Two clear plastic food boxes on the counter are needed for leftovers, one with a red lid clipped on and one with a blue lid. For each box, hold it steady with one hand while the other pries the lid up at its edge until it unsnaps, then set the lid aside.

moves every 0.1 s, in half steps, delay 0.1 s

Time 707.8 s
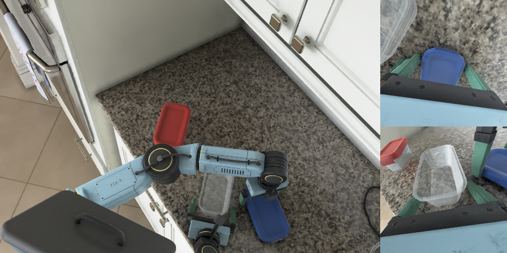C559 R530793362517545588598501480110e565765255 L565794369500600500595500530110e491747374

R490450445e505456462 L487424513500502500500
R490440445e505446460 L472436526500506500500e479462519
R484436463e497448478 L453458547500510500500
R477438484e494448500 L440478562500512500500
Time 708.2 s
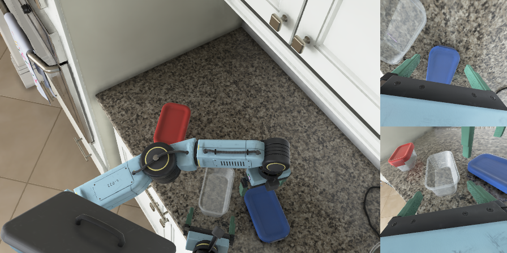C559 R527781350517545588598501480110e566754246 L561777373500600500596500527110e486738377

R465454516 L431494571500514500500
R453470543 L427496573500516500500
R441486566 L425496575500516502500
R437494578e463486608 L427496575500516502500
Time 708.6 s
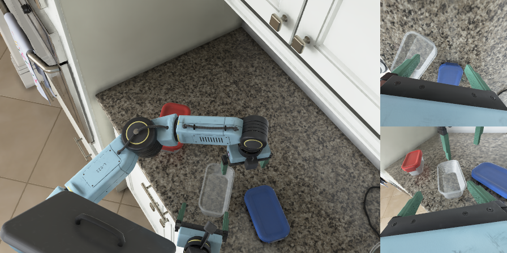C559 R520773353517545588598501480110e564749254 L548775387501600501598499518110e475738391

R434496580e453484605 L427498575500516500500
R434498580 L427498575500516500500
R434498580 L427498575500516502500e431500537
R436498580 L429496573500516502500
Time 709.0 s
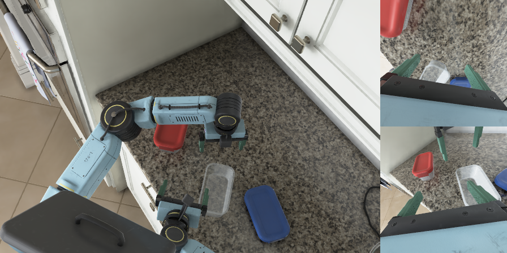C559 R505772373517545587598501480110e552746281 L530775406501600501600499504110e456739406

R437500578 L427494573500516500500
R441504576e435502570 L425498575500516500500
R455518569e444504554 L427498575500516500500
R472534558500500500500e457516541 L429496573500516500500
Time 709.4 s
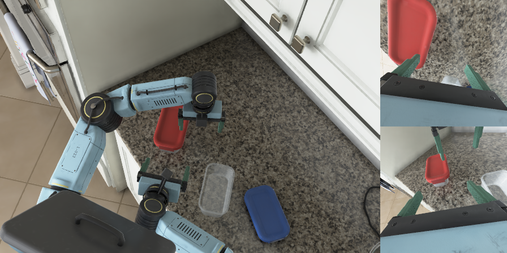C559 R493772388518545587598500480110e541747294 L516774420501600501600499493110e445740411

R489548547 L433496570500514500500
R500552536 L440498562500512502500
R504542524 L457498545500510502500
R505528514 L474498528502506500500
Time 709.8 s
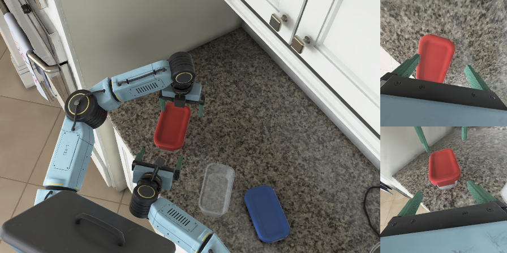C559 R489781399518545587598500480110e534752301 L502773435500600500598500482110e434742414

R502514506 L487498513
R502506500500502500500
hold
hold
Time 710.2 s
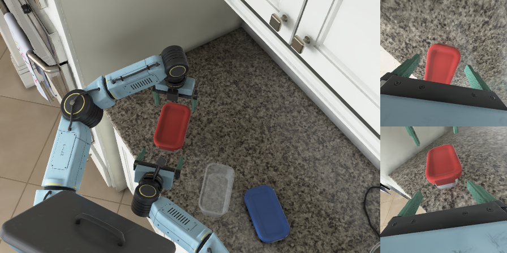C559 R490785401518545587598500480110e533755302 L498773439501600500598500479110e431743414

R503504510 L500506500
R509510521 L500514500
R514518535 L502524500500502500500
R515524547500498500500 L502530500
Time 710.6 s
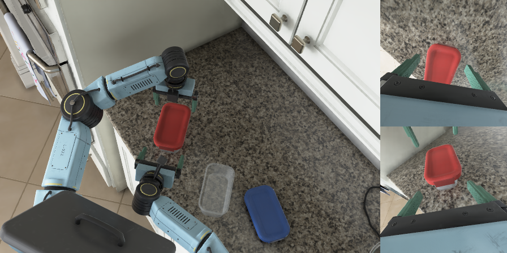C559 R491786403519545587598500479110e533755303 L498774439500600501598500479110e431744415

R513526549 L500530500
R511524547 L500526502
R507520541 L500522500
R506516532 L500522500
